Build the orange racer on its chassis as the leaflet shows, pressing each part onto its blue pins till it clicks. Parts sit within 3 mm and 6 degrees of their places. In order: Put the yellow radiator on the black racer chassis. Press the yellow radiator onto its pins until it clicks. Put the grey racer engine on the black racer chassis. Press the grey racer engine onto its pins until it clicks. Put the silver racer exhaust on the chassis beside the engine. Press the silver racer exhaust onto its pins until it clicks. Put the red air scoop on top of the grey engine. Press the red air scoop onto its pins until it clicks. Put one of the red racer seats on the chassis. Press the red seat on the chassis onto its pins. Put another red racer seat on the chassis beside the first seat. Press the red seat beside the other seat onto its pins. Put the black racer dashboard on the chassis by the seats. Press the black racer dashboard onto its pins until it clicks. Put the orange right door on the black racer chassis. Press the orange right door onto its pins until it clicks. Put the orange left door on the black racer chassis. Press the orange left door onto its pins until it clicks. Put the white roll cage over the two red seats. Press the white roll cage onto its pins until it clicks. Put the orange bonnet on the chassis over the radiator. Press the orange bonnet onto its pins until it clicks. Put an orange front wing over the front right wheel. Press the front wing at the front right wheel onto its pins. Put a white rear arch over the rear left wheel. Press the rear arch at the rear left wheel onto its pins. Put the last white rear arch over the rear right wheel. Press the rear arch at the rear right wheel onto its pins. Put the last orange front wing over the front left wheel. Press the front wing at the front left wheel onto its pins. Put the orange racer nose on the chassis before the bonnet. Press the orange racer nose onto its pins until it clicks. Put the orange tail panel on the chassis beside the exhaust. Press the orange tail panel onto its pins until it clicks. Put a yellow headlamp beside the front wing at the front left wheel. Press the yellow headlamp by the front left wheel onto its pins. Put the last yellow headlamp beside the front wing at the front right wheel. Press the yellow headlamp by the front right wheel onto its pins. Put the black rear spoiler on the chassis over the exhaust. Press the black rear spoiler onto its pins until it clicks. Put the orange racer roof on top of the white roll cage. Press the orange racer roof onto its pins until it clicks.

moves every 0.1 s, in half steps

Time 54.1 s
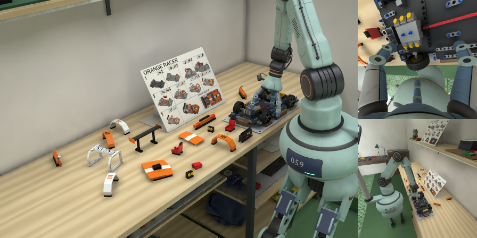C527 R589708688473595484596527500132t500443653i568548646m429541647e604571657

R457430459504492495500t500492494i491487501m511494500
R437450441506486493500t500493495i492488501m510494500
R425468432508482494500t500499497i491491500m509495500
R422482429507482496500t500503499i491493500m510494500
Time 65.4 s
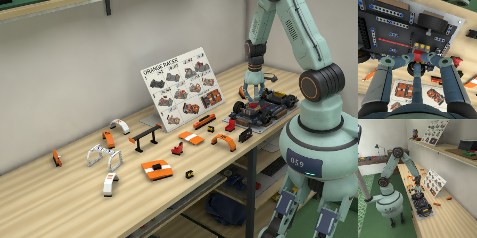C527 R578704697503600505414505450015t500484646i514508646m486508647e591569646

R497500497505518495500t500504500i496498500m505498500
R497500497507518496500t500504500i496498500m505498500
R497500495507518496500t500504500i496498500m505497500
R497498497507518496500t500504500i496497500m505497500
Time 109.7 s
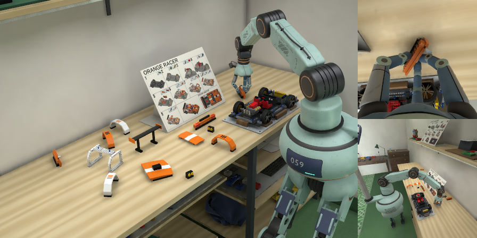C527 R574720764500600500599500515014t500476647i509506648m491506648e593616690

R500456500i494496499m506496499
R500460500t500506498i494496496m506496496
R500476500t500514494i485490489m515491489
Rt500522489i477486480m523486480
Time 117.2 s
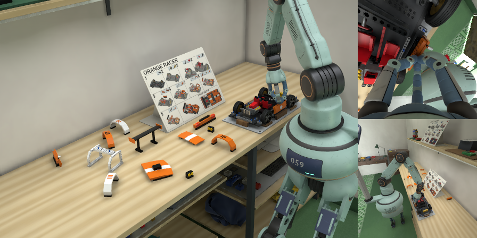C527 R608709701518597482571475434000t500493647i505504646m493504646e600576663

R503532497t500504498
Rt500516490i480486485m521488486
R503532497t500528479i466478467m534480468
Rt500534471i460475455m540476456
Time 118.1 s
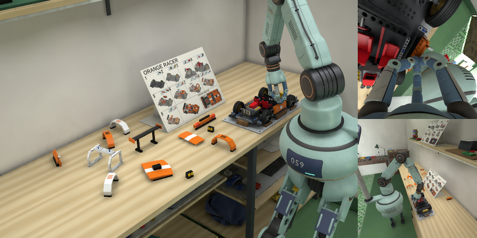C527 R608709701519596482571474435000t500496645i503505644m494503644e600577663

R499496502499502502500t500530476i464476462m537479464
R500486500t500516488i479484482m524487483
R501466498t500499499i500497498m504499498
R501446498t500493501i508503501m495504501
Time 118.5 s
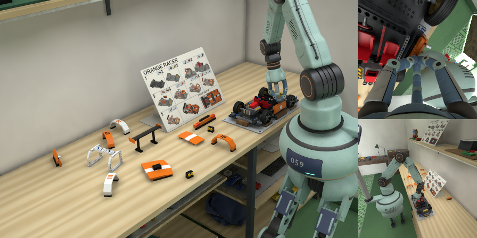C527 R608706701518597481571474434000t500493646i504503646m493502645e601574661

R500460500502500501500t500494501
hold
hold
hold
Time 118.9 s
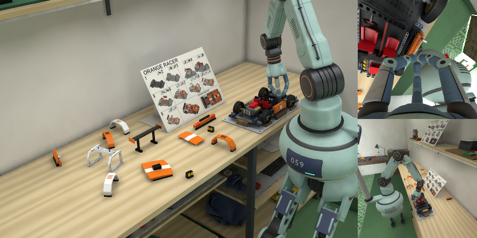C527 R608701701518597482571475434010t500487647i511507646m489506646e602572657

hold
B502501497
B504502491
B507504484
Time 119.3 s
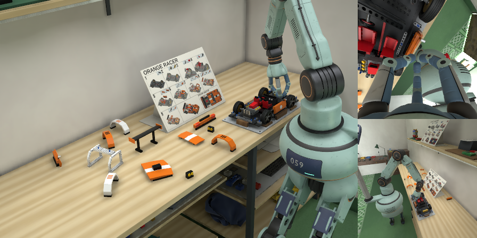C527 R609701700518597482569475433010t500487647i511507646m488506646e602572657

R501498498 B511505477
B514507471
B517508465
B520509459
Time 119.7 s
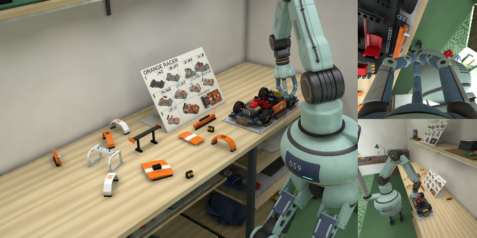C527 R617700693516597480563475426010t500487647i511507646m488506646e605572651

B523510453
B525512447
B528513442
B530513438
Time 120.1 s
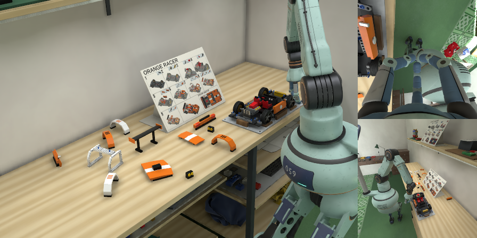C527 R626700682513597478551475418010t500487647i511507646m488506646e609572642

B532514434
B534514430
B536515426
B537516424
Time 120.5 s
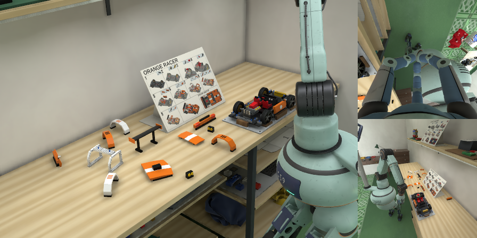C527 R638700661507597476530475408010t500487647i511507646m488506646e611572628

B538516422
B539516420
B540517418
B540517417
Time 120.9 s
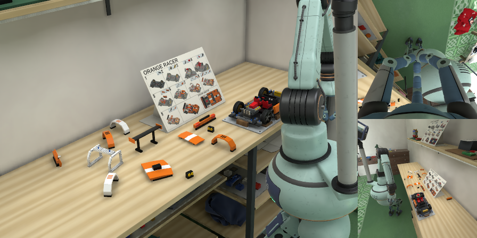C527 R645700637501597475506475403010t500487647i511507646m488506646e611572612

B541517415
B541517417
B540517418
B540517419
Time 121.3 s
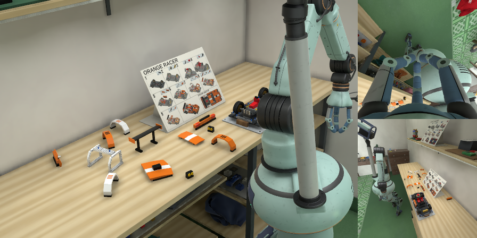C527 R646700611494597475482475405010t500487647i511507646m488506646e606572595

B539516421
B537516423
B536515425
B534515429
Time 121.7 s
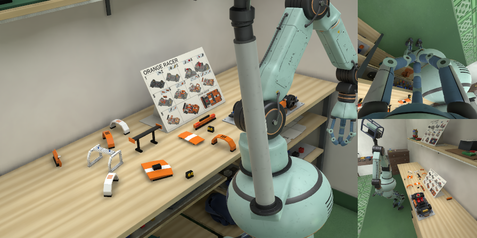C527 R640700588489597477460475412010t500487647i511507646m488506646e598572582

B533514433
B530513437
B528513441
B526512446
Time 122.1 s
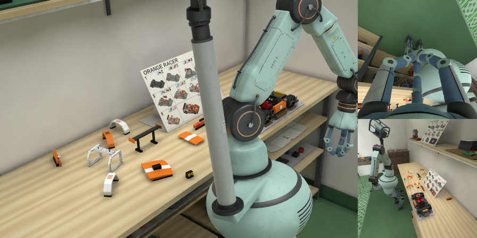C527 R633700573485597480446475420010t500487647i511507646m488506646e589572572

B523511452
B521509457
B518508463
B515507469
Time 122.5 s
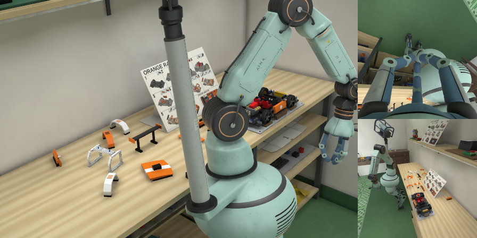C527 R625700561482597482435475429010t500487647i511507646m488506646e582572567

B511506476
B508504482
B505503489
hold
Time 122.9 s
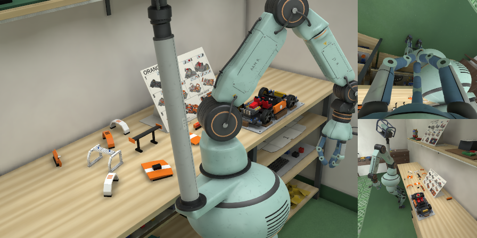C527 R622700557482597483431475432010t500487647i511507646m488506646e579572565

hold
hold
hold
hold
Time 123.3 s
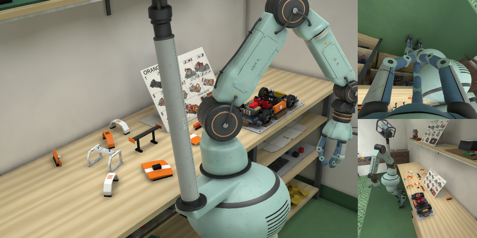C527 R622700557482597483431475432010t500487647i511507646m488506646e579572565

R493480511502492501500
R485464523503480503500t500494500i506503500m495503500
R474474541507464506500t500484500i514508500m486508500
R465492559511452507500
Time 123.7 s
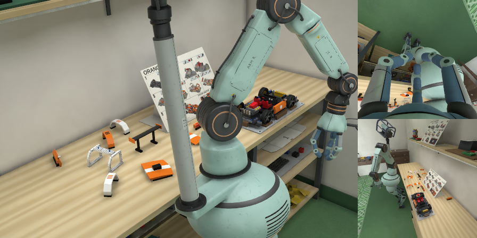C527 R619695562482597483443476422022t500480647i516509646m484509646e573569567

R460500570512444509500
R458500571512440509500
R458500571514438508500
R455500573514438508500m500501500
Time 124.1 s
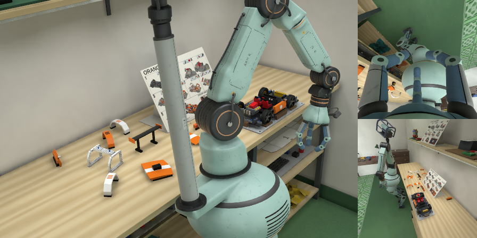C527 R609695580484597484491483402042t500471647i525515647m475514646e566567574

R455500573514438510500
R452500568512438509500
R449500565512438508500
R446500562512438508500
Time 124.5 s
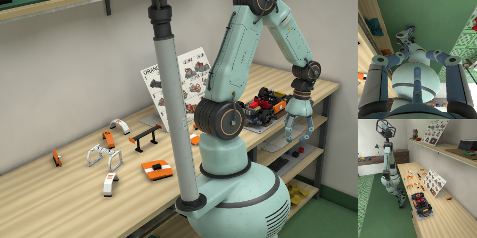C527 R600695593486598485533491406042t500471647i525515647m475515646e558566580

R443500557512438509500
R439500556512438509500
R434500551512438508500
R431500548511438507500
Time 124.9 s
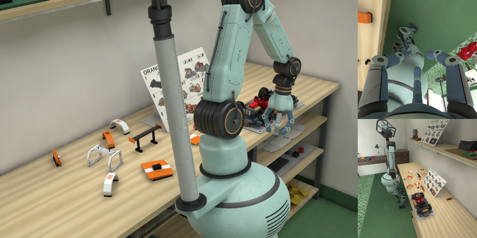C527 R584695607487598487577501436042t500471647i525515647m475515646e549565583

R432500546511438507500
R430502545511438507500
R429500541511438507500
R425500538511438507500
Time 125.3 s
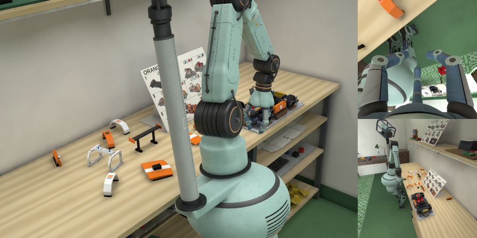C527 R570696615489599488596508474042t500471647i525515647m475515646e540564585

R427500532511438507500
R426500528509436506500
R421500522509436506500
R419500517509438506500
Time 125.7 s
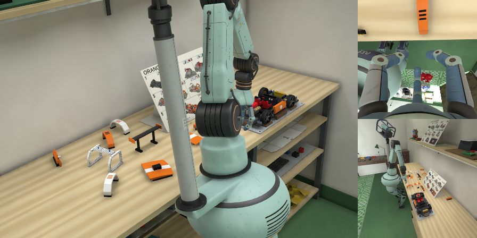C527 R551696622491599490595512528042t500471647i525515647m475515646e531563585

R418500511509438506500
R417500507509436506500
R418500503509436505500
R418500503507438504500
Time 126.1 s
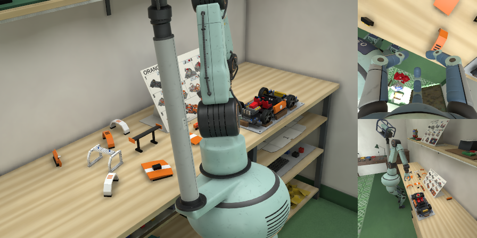C527 R533696624492599492570511571042t500471647i525515647m475515646e523562581

R417500502507438506500
R415500502507440506500
R413500501507440504500
R412500503505440504500
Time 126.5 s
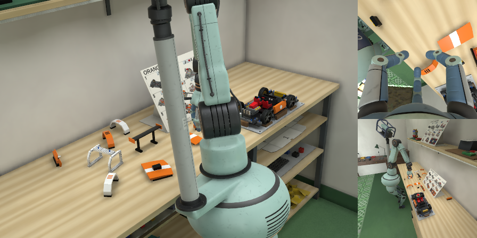C527 R514696624494600493530508595042t500471647i525515647m475515646e517561579

R410500502505442504500
R409500500505444504500
R405500499505444504500
R402500500505444504500
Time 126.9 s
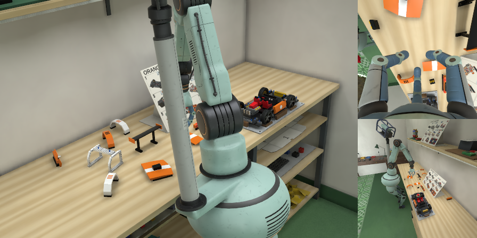C527 R493696624495600495486505599042t500471647i525515647m475515646e511562578

R402500500503444503500
R404498501503446503500
R405500499503446503500
R405500499503446503500
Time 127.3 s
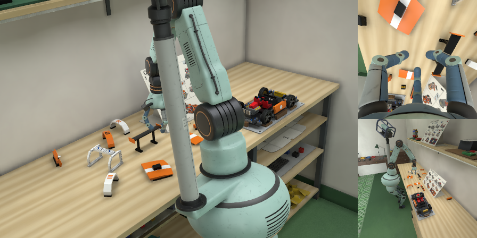C527 R472696624496600495447502585042t500471647i525515647m475515646e503564579

R404500501503446503500
R409500500503450503500
R426500498504458501500
R446500500502468501500
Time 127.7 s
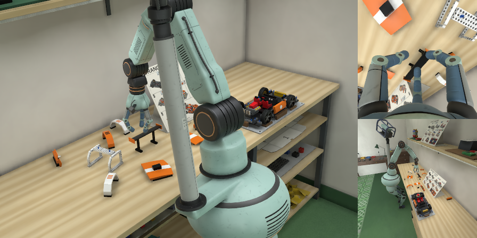C527 R453696624498600497421500561042t500471647i525515647m475515646e495568581

R471500500499484502500
hold
hold
hold
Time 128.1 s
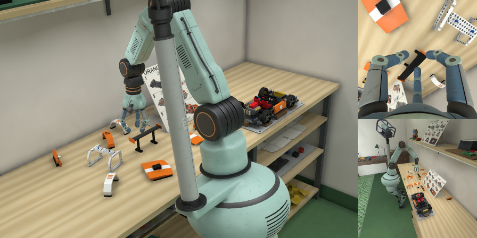C527 R451696624497600496418499557042t500471647i525515647m475515646e493569582

R486484498502496501500
R468472497502488501500
R444484493500478500500
R421506493500470500500
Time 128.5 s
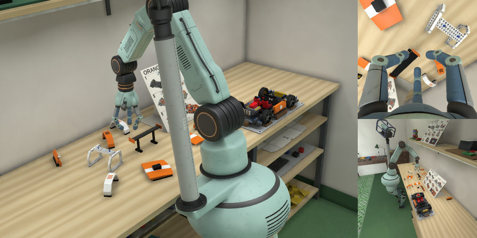C527 R444692623497600497413499550042t500471647i525515647m475515646e491569581

R405518493502464499500
R399520491504462501500
R397520489502462501500
R399520489502462501500
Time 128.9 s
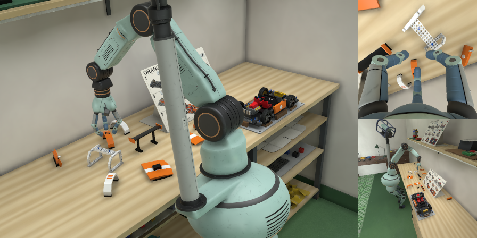C527 R420697621499600498402499520042t500471647i525515647m475515646e479578583

R397520491502462501500
R397520491502462501500
R397520491502462501500
R397520491501462502500
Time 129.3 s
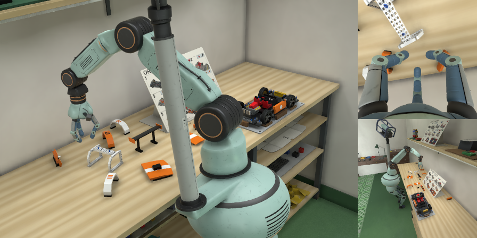C527 R397701618500600499400500491042t500471647i525515647m475515646e465591584

R397520491501462502500
R399520491502462501500
R405520493502464501500
R410520496502468501500
